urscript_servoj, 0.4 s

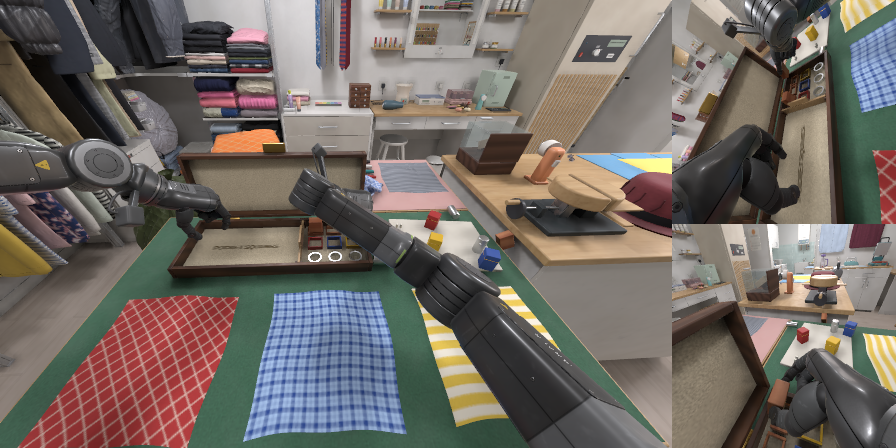R joints 81 1 -60 69 3 -114 137, 682 -81 900, 63 0 -77, 3 -100 2, 20, tips 15 22 124, 15 69 125, 6 45 62, -10 42 56, -22 42 51. L joints -30 136 29 96 -39 32 136, 569 260 927, 15 10 -98, -57 82 -1, 26, tips 15 -19 124, 15 -75 125, 6 -43 74, -10 -40 66, -21 -39 59. Torso joints 179. Base. Head -3 30. Camera 171 -3 1270, 77 -4 -64, -5 -100 1
servoj([1.4095, 0.0227, -1.0435, 1.2070, 0.0561, -1.9941, 2.3902]) # right
rq_move(201) # right
set_thumb([0.015, 0.022, 0.124]) # right
set_index([0.015, 0.069, 0.125]) # right
set_middle([0.006, 0.045, 0.062]) # right
set_ring([-0.010, 0.042, 0.056]) # right
set_little([-0.022, 0.042, 0.051]) # right
servoj([-0.5280, 2.3663, 0.5000, 1.6769, -0.6768, 0.5665, 2.3741]) # left
rq_move(187) # left
set_thumb([0.015, -0.019, 0.124]) # left
set_index([0.015, -0.075, 0.125]) # left
set_middle([0.006, -0.043, 0.074]) # left
set_ring([-0.010, -0.040, 0.066]) # left
set_little([-0.021, -0.039, 0.059]) # left
set_torso([0.179])
set_base([0.000, 0.000, 0.0000])
set_head([-0.0508, 0.5239])

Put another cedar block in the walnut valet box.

servoj([1.3656, 0.0204, -1.0791, 1.1862, 0.0473, -1.9581, 2.4747]) # right
rq_move(241) # right
set_thumb([0.016, 0.039, 0.120]) # right
set_index([0.017, 0.053, 0.121]) # right
set_ring([-0.011, 0.042, 0.057]) # right
set_little([-0.022, 0.042, 0.050]) # right
servoj([-0.5260, 2.3662, 0.4997, 1.6777, -0.6769, 0.5671, 2.3747]) # left
set_ring([-0.010, -0.041, 0.066]) # left
set_little([-0.021, -0.039, 0.060]) # left
